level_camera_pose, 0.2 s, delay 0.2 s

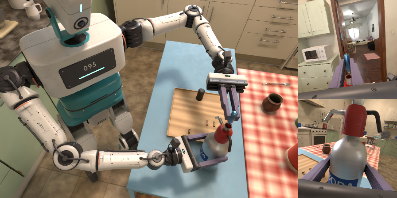R 273 728 346, 96 11 25, 26 0 -97, 96. L 262 515 351, -10 1 -99, -99 0 10, 17. Base. Camera 1677, 0 78 63, 100 0 0
R568682336596511525526500403096 L566629338490501401401500510017 B500500500

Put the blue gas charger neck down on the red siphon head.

R568682336596511526526500403086 L566632338490501401401500510000
